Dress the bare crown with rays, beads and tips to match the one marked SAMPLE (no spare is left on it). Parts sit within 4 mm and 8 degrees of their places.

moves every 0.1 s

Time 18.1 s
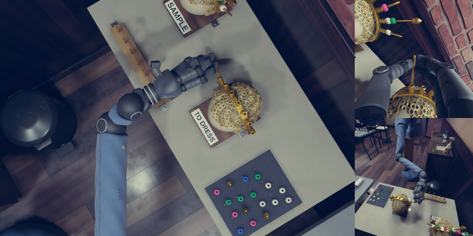C585 R517818322586499551531421447001t500488677i515512678m485511678e445823167

R500500497
R500499498
R500499498
hold
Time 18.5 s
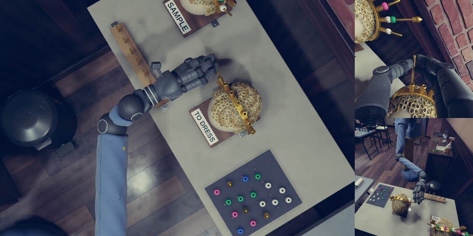C585 R517819321586499551531421447001t500488677i515512678m485511678e445823167

R500499498
hold
R500499497
R500500496
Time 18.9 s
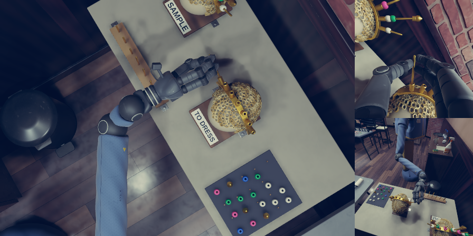C585 R517819321586499551531421447001t500488677i515512678m485511678e445823166

R501501495
R501501495
R501501495
R501501495
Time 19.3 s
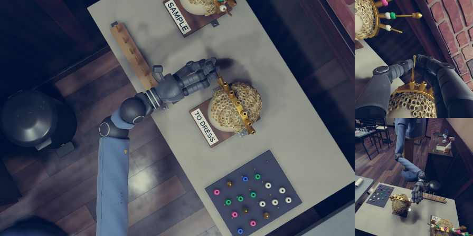C585 R518820319586499551531421447001t500488677i515512678m485511678e446824165

R501501495
R501502495
R501502495
R501501496
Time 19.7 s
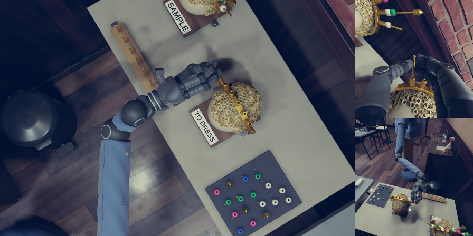C585 R519822318586499551531421447001t500488677i515512678m485511678e446824163

R501500497
R500499498
hold
hold
Rt500504499i500497499m500497499
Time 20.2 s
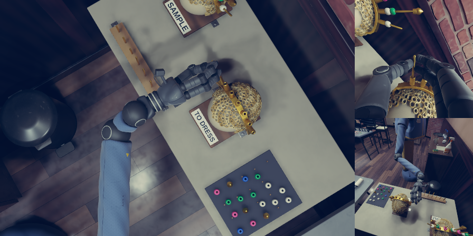C585 R519823317586499551531421447001t500488677i515512678m485511678e446824162

Rt500499500i500499500m500499500
Rt500499500i500502500m500502500
Rt500497500i500503500m500503500
Rt500497500i500504500m500504500
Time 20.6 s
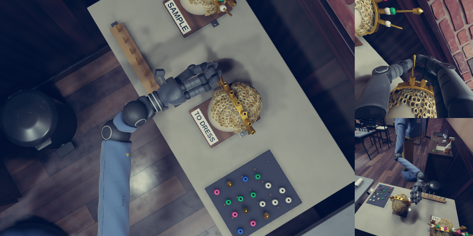C585 R519823317586499551531421447004t500486677i515513678m485513679e446824162

Rt500494500i500506500m500506500
Ri500504500
hold
hold
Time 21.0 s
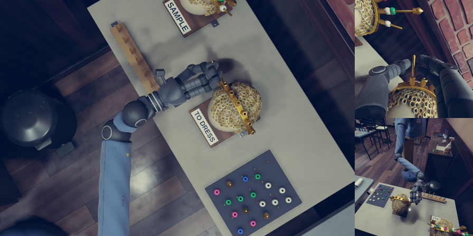C585 R519823317586499551531421447016t500480677i515519678m485519679e446824162

hold
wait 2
R487497492
R475498485e497506489
R465503481502500502500e492510486
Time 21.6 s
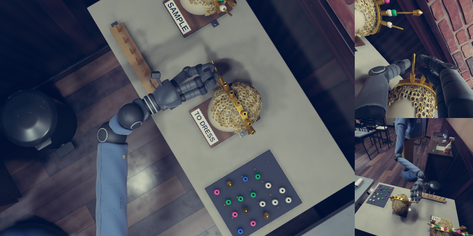C585 R516823315586500551532421447016t500480677i515519678m485519679e446826160

R463508483506500503500
R462516488511499506500
R463523492514499509500
R464527493516499510500e471518495
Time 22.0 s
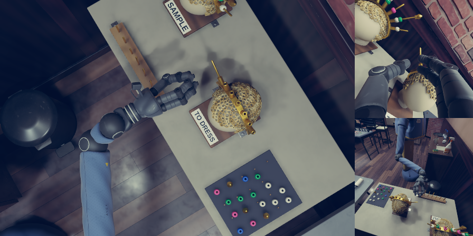C585 R500829310585501553539432438016t500480677i515519678m485519679e437833155

R463528494516499510500e471517494
R465527494516499510500e471516494
R464527494516499510500e470516494
R460530495516498510500t500496500e469515493
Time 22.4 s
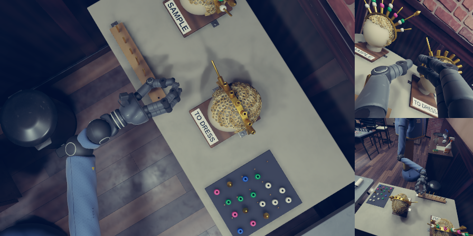C585 R489839307584501554547452426010t500486676i515519678m485519679e426839151

R453533498516498510500t500490501
R458529498516500510500
R464527496516499510500t500495501
R469525496515499510500t500493502e473509497
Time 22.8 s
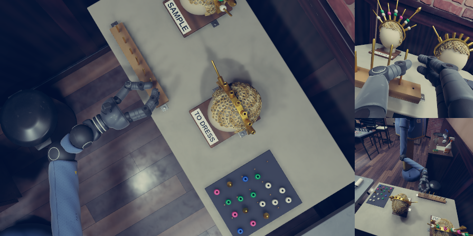C585 R470854306582500557556481419015t500481676i515519678m485519679e412845148

R475523497514499509500
R490516503510499507500t500500501
R506509511506499504500t500501500
R515503514t500502500
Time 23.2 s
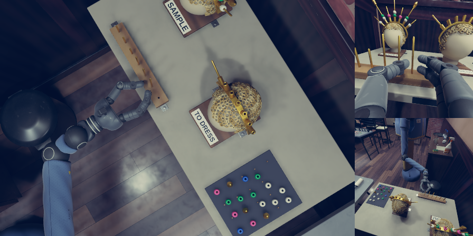C585 R464861307581500558558498419018t500478677i515519678m485519679e405847150

R514500511
R509497505
hold
R499498499
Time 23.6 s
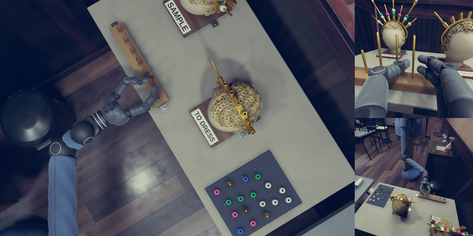C585 R470862311581500558558500419017t500480677i515519678m485519679e407846152

hold
hold
Rt500505500i500494500m500494500
hold
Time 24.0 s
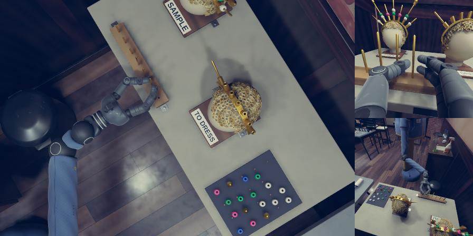C585 R469862311581500558558499419012t500482677i515516678m485517679e407846152

Rt500506500i500494500m500494500
Rt500505500i500494500m500493500
Rt500505500i500494500m500493500
Rt500503500i500494500
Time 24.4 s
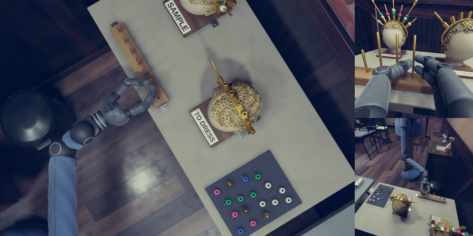C585 R469862311581500558558499419002t500486677i515510679m485511680e407846152

Rt500504498i500498498m500497498
Rt500507496i500497497m500496496
Rt500509495i500495497m500494496
Rt500508496
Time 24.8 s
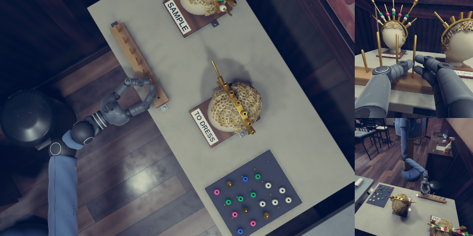C585 R470862311581500558558499419000t500488676i515511678m485511678e407846152

Rt500507497
hold
hold
R499485499
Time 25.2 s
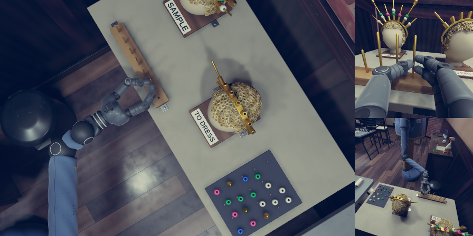C585 R469862311581500558558499419000t500488676i515511678m485511678e407846152

R499471499e508498500
R502462499e512496501
R505459498498501499500e514496501
R515456496495502496500e519494501
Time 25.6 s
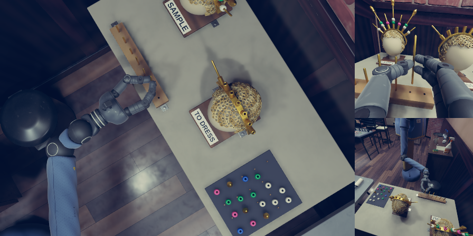C585 R471847310582501558558497418000t500488676i515511678m485511678e411845152

R523455494492502494500e525491501
R530455494489502492500
R532457495488502492500
R535457497489502492500
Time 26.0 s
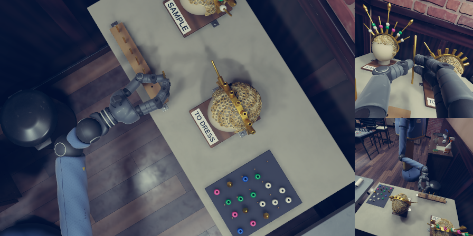C585 R484829308583501555554478419000t500488676i515511678m485511678e422841152

R537458499489502491500e533483508
R538461501489502491500e534481510
R539463503489502492500e532481511
R541463504488502493500e530480512
